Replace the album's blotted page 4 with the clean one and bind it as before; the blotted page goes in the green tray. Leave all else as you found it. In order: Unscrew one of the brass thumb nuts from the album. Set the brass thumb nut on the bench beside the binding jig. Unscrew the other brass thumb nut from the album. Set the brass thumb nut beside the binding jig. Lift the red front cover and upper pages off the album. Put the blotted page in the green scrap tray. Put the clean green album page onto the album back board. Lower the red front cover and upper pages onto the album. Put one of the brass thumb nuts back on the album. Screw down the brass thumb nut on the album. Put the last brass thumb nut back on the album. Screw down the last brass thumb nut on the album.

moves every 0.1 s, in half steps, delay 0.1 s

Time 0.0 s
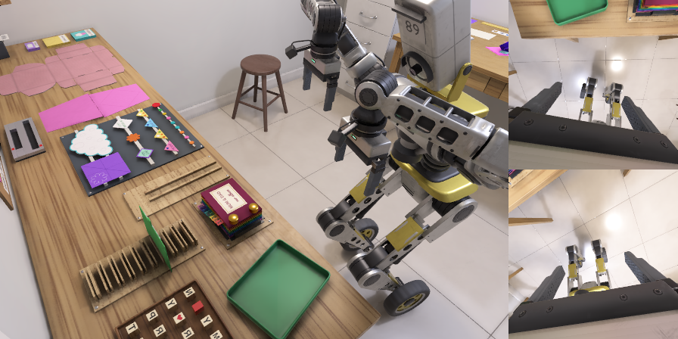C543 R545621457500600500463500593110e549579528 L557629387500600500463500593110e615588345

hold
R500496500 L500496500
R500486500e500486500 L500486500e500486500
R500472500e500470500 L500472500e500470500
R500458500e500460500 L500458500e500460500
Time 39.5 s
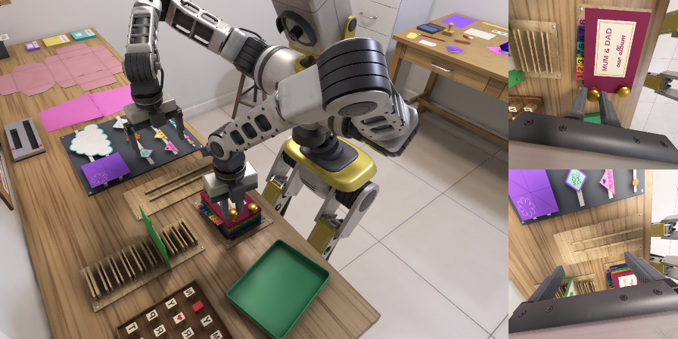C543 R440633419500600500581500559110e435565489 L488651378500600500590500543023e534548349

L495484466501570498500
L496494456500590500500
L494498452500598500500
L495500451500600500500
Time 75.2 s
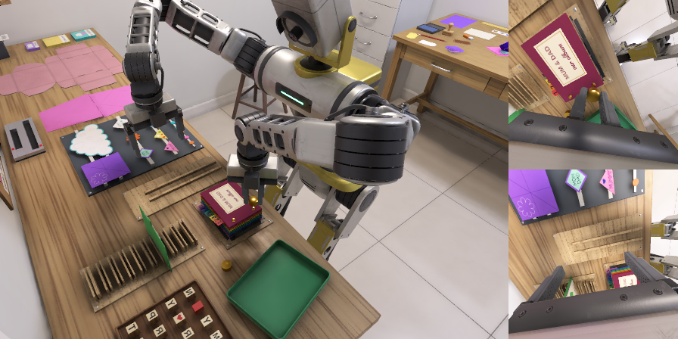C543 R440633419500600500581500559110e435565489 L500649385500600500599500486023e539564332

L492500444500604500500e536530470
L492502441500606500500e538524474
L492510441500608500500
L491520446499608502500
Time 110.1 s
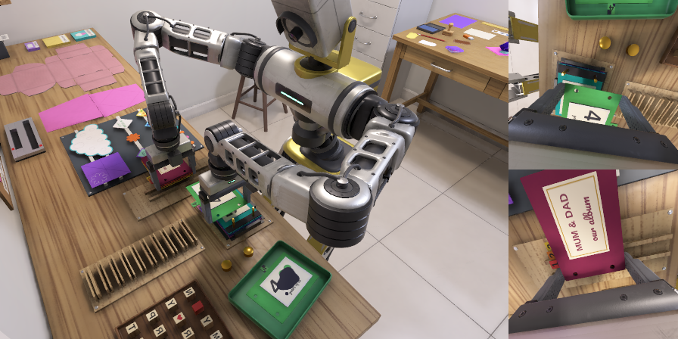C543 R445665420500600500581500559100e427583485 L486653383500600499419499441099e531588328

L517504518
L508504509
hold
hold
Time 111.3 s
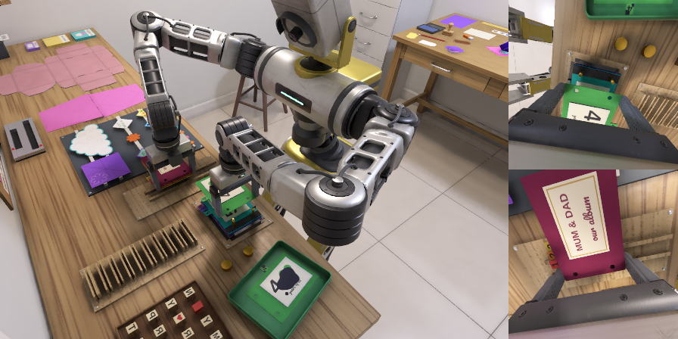C543 R445665420500600500581500559100e427583485 L491654388500600500420500440099e530589328

L506502489499500502500
L506502489
L506502492
L506504492
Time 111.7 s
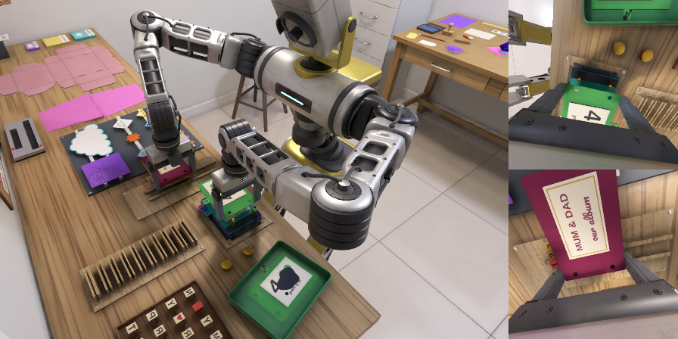C543 R445665420500600500581500559100e427583485 L492655386500600500420499440099e533589327

L507504490498500499500
L507502490
L506504492
L505506494
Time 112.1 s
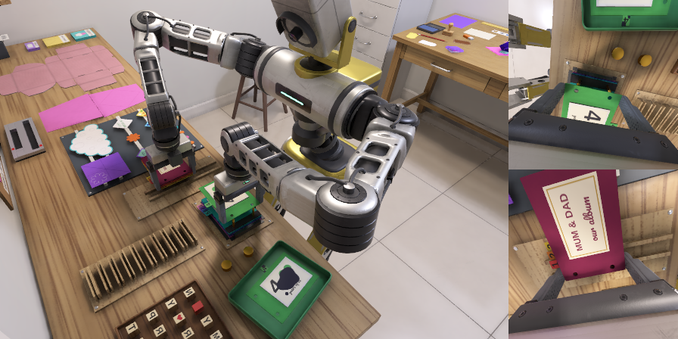C543 R445665420500600500581500559100e427583485 L494655384500600499420499440099e534589326

L504508495
L501508498
L500510500
L500510500
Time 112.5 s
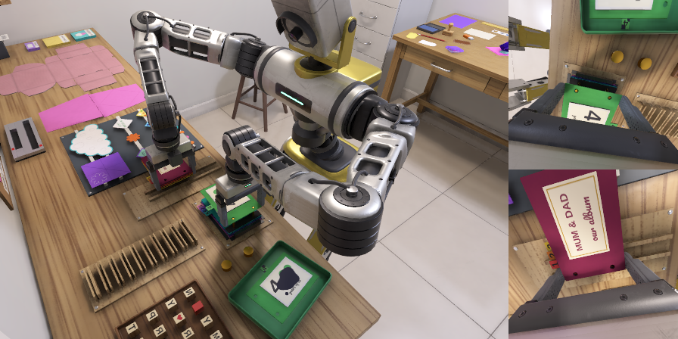C543 R445665420500600500581500559100e427583485 L494657383500600499420499440099e535590325

L500508500
L500506500
L500508500
L500510500
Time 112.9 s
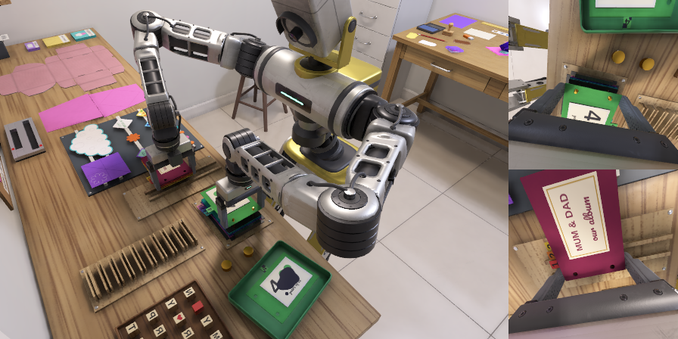C543 R445665420500600500581500559100e427583485 L494659383500600499420499440099e535591325

L500510500
L500510500
L499510502
L499510502
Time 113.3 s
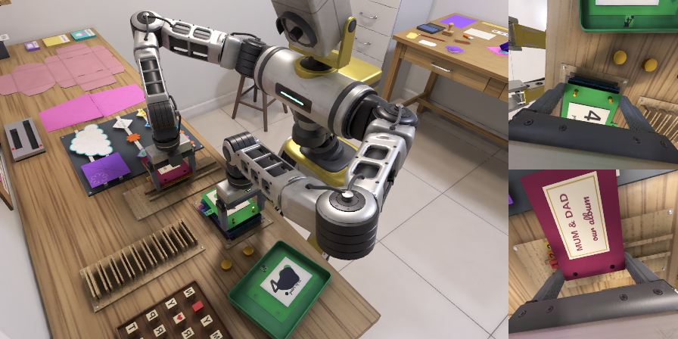C543 R445665420500600500581500559100e427583485 L494661383500600499420499440099e535592325

L500510500
L501510498
L500508500
L500504500
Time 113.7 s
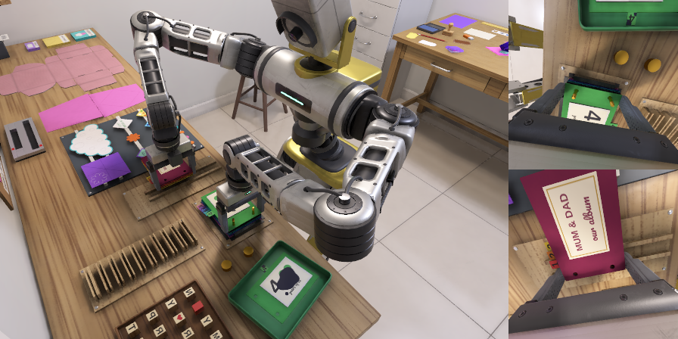C543 R445665420500600500581500559100e427583485 L494663383500600499420499440099e534594325

hold
hold
L500500500500500500511
hold
hold
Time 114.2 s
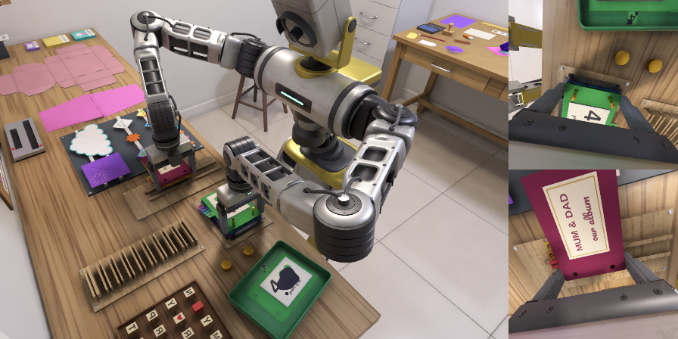C543 R445665420500600500581500559100e427583485 L494664383500600499420499440101e534594325

hold
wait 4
R500490500 L500486500e503482500
R500478500e504488505 L500468500e503474500
R500460500e504478511 L500448500
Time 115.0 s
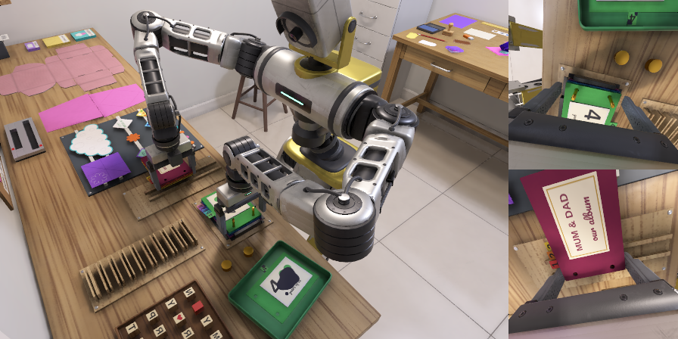C543 R445664420500600500581500559100e428583485 L494663383500600499420499440110e534593325

R502446497e507474508 L502436497
R510446493e506476502 L507442488
R518450486e506476492 L514458475
R530462477e504476475 L524474455
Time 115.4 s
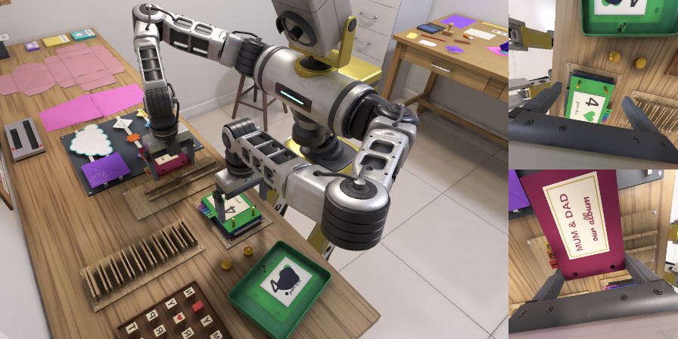C543 R445654420500600500581500559100e429578486 L495651382500600499420499440110e537586325

R540474470e502478461 L533484434
R553484460e502480441 L540486418
R564492453e506480426 L546488410
R570498448e510480417 L549488406500500500500
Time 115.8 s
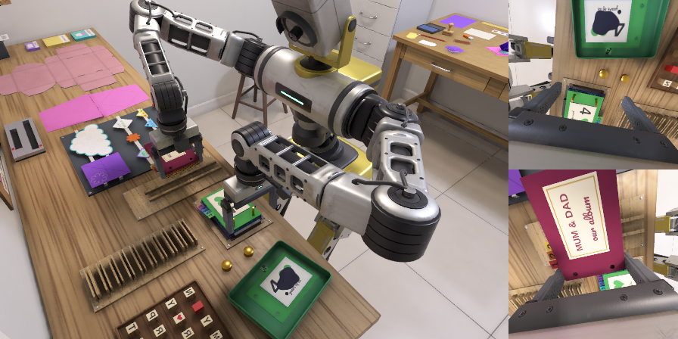C543 R454648413500600500581500559100e430573478 L501646369500600499420499440110e553585319

R572498445e515482411 L547486405
R575498444e521486410 L547486405
R575498444e527488412 L546488407500500500500
R575498444e533492414 L545488411
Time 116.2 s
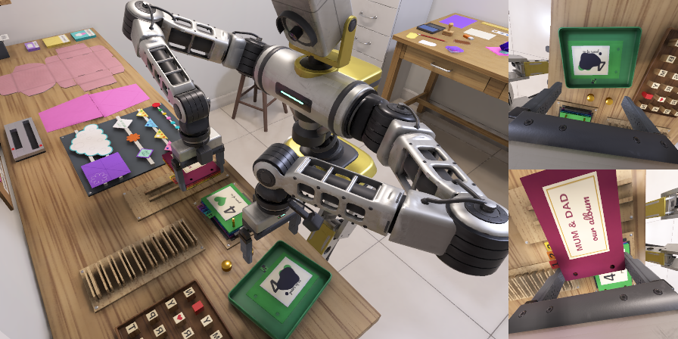C543 R467647403499600501581500559100e433569459 L510643351499600499420499440110e576587316

R572496445500498500500e538494418 L542486419
R570498448e540496425 L531490440
R564498453e541496433 L519494462
R551500463 L509498482
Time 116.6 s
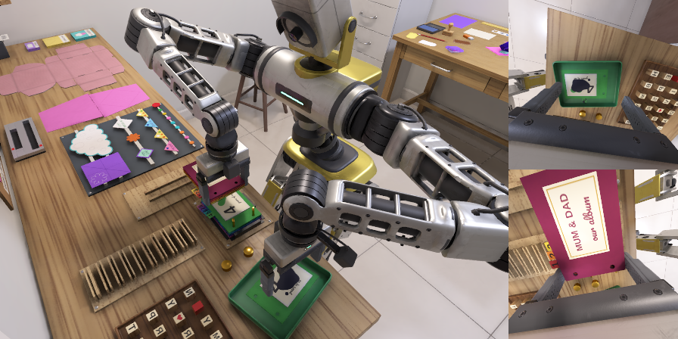C543 R485647390500600501580500560100e441568440 L520641331499600500420499440110e591590318

R534502475 L502500494501500498500
R518506486
R508510493
R501508498
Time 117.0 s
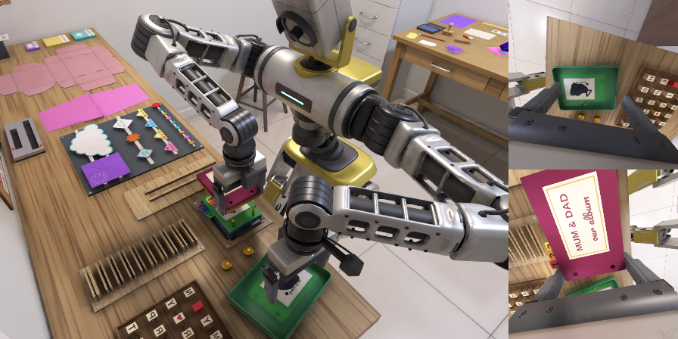C543 R493648384500600500580500560100e446568432 L521640329500600500420500440110e593591319

R500504500
hold
hold
hold
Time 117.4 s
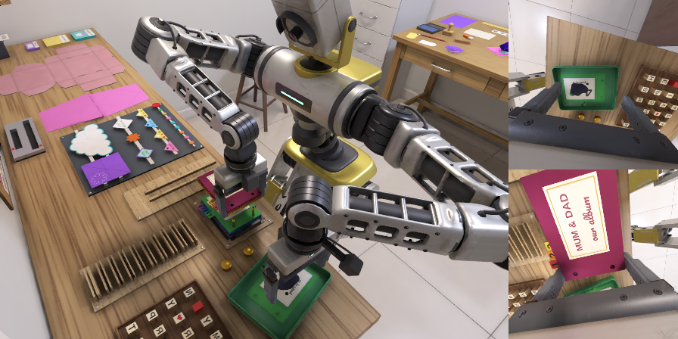C543 R494649383500600500580500560100e447569431 L521640329500600500420500440110e592591319

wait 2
R500512497
R501526496500502500500
R501528498
R501522498
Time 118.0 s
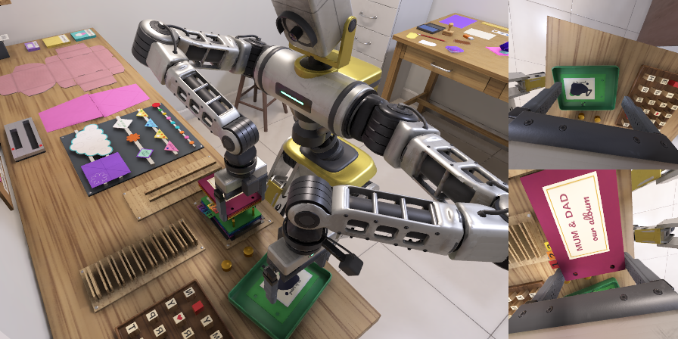C543 R494653383500600500581500559100e447570430 L521640329500600500420500440110e592591319

R500512500
R500504500
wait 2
R500502500
R500504500
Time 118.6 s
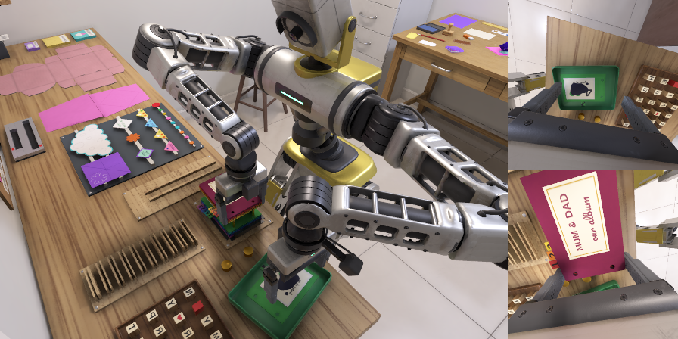C543 R494655383500600500581500559100e447572429 L521640329500600500420500440110e592591319

R500508500
R500510500
R500510500
R500508500
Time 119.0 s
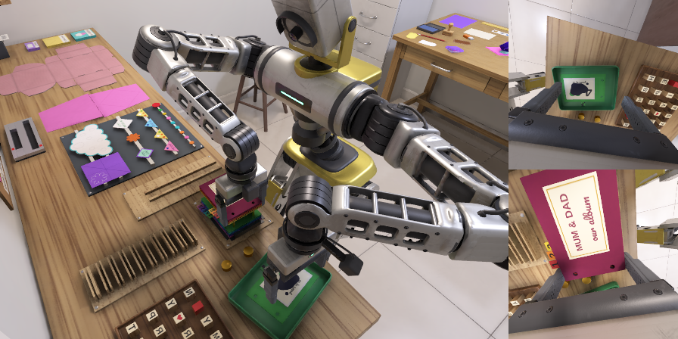C543 R494657383500600500581500559100e447573429 L521640329500600500420500440110e592591319

R500506500
R500506500
R500508500
R500508500
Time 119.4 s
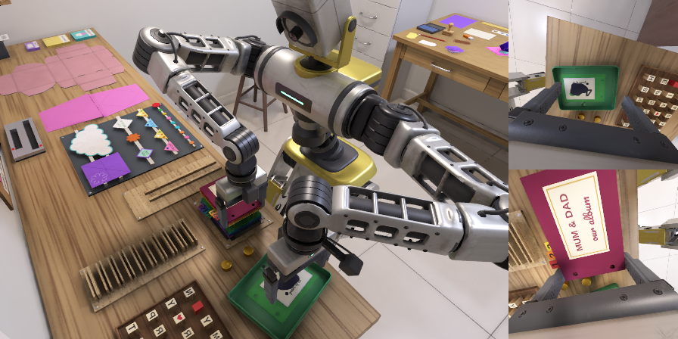C543 R494658383500600500581500559100e447574428 L521640329500600500420500440110e592591319

R500508500
R500510500
R500510500
R500510500
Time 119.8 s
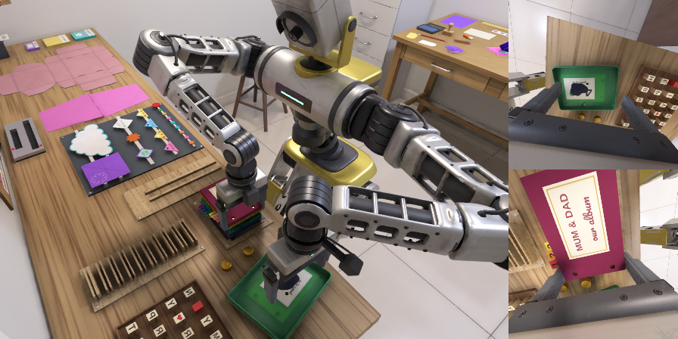C543 R494660383500600500581500559100e447575428 L521640329500600500420500440110e592591319

R500510500
R500508500
R500506500
hold
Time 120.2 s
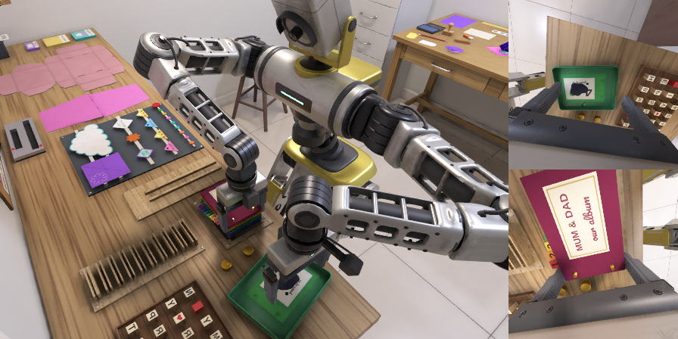C543 R494663383500600500581500559100e447576427 L521640329500600500420500440110e592591319

hold
hold
R500500500500500500510
hold
hold
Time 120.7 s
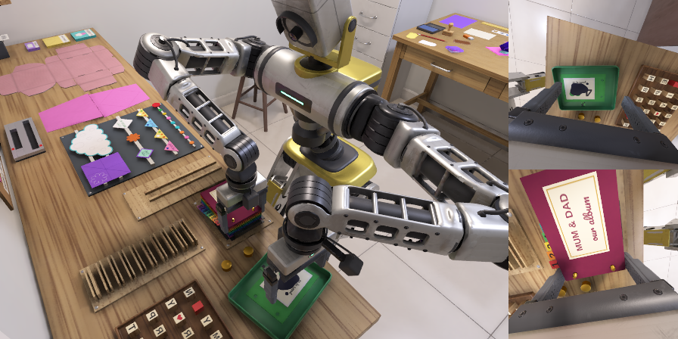C543 R494663383500600500581500559102e447576427 L521640329500600500420500440110e592591319

hold
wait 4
R500488500
R500472500
R500450500
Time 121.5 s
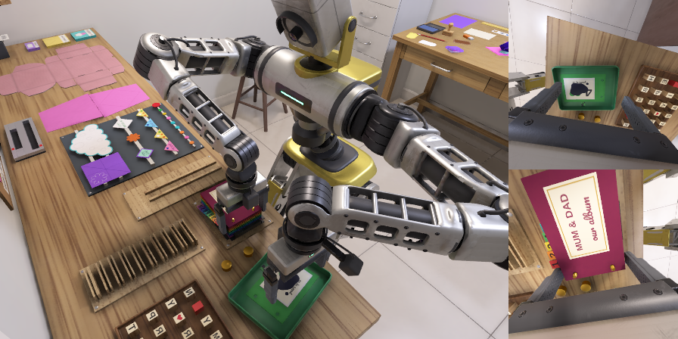C543 R494662383500600500581500559110e447576427 L521640329500600500420500440110e592591319

R499438502
R491442506
R480454513 L499500502500500500460
R463468525 L493502510500500500460
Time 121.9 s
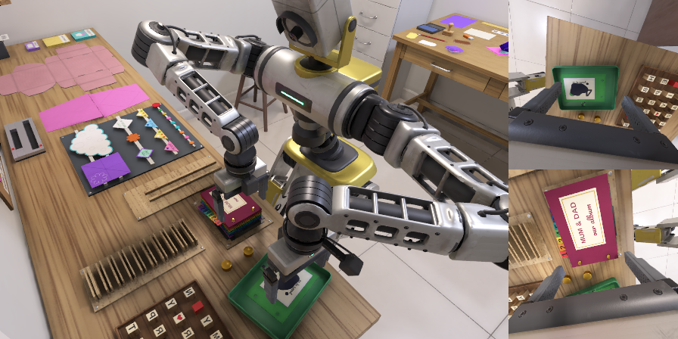C543 R493651383500600500581500559110e446570431 L521640329500600500420500440110e592591319

R449476534e469484557 L485506523500498500460
R433480545e464486573 L469510544500494500476
R423480552 L457514563500492500500
R418480555 L449516574500494500500
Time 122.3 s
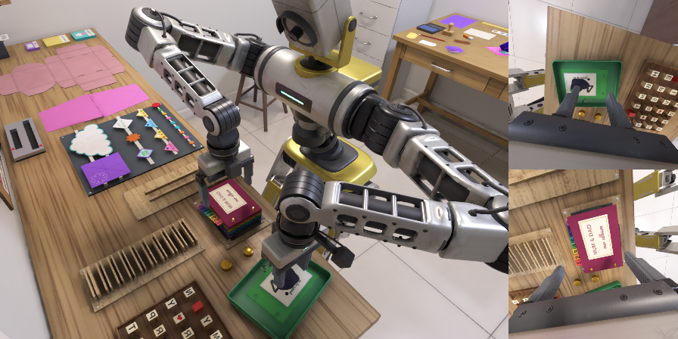C543 R483644390500600500581500559110e440567443 L518642334500600500421500439047e588590318

R419478554 L445516579499494502500
R419478554 L445518579500492500500
R419478554 L447520576500492500500e406490504
R419480554 L456528564500492500500e418494508
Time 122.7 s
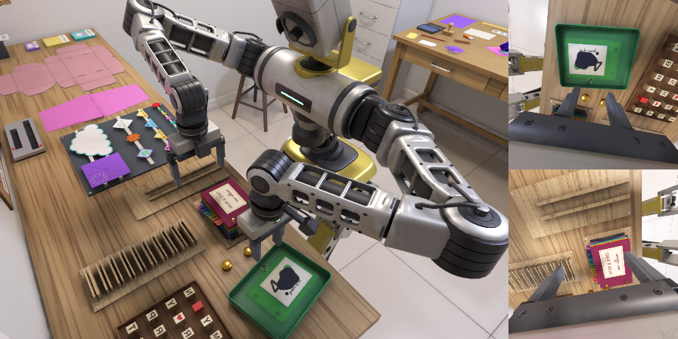C543 R465640402500600500581500559110e432568464 L506645350500600500424500435047e569588316

R419480554 L466538552502494501500
R424480550e499512580 L475550536502494501500
R430482545e503510568 L483558522502492501500
R447486533 L493550510
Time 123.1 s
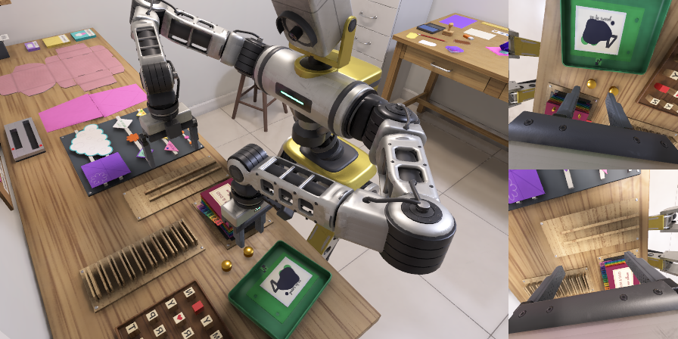C543 R448635414500600500581500559110e431571483 L498654362500600500428500431047e554589318

R467492520 L498534503500496500500
R486496509 L500518500
hold
hold
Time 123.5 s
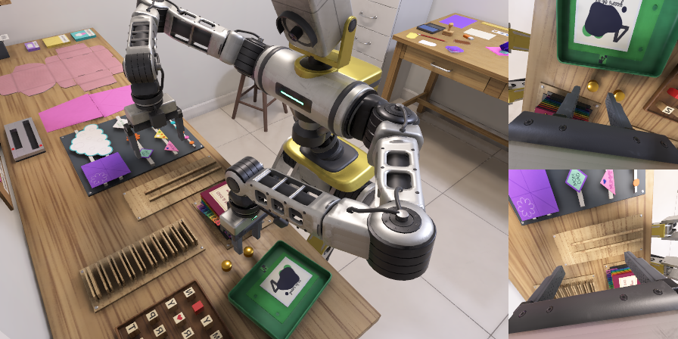C543 R440633419500600500581500559110e431573490 L497662364500600500430500428047e552593318

hold
hold
L500508500
L503520500
